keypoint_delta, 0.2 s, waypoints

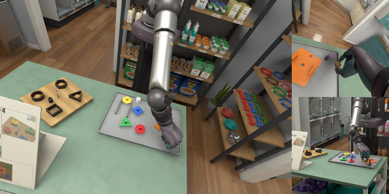R 221 574 290, 0 100 0, 82 0 -57, 12, tips 15 27 124, 15 63 126, 7 44 67, -10 41 60, -22 40 54. Base. Camera 633, 15 72 68, 98 -21 0

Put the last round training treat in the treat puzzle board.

R395481522513499499487499504t500505499i501495499m500500500r500499500l500500500 B500501500
